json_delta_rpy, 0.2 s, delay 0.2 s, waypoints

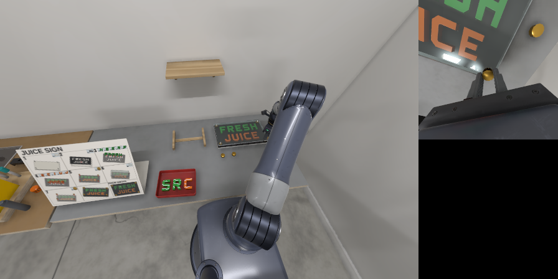R 520 -298 59, 0 0 -100, 62 -78 0, 25. Base. Head -8 52. Camera 16 141 749, 61 -8 -79, -14 -99 0

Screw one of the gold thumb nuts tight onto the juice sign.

{"arm": {"position": {"x": 0.3, "y": 1.3, "z": 0.3}, "rotation": {"roll": 0.2, "pitch": -0.6, "yaw": -50.7}, "grip": 0.14}, "base": {"forward": 0.1, "left": -1.0, "turn_left": 0.0}, "head": {"pan": 0.1, "tilt": 0.0}}
